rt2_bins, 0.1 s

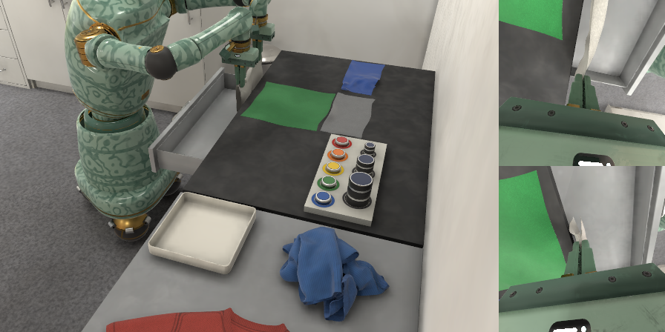R 606 -95 832, 0 -1 -100, -100 0 0, 2. L 607 81 851, 0 1 -100, -100 0 0, 2. Base. Camera 1094 -1399 1553, -26 75 -61, 94 33 0

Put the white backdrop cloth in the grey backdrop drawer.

0 127 128 121 128 128 128 248 128 128 122 128 128 128 255 128 128 128
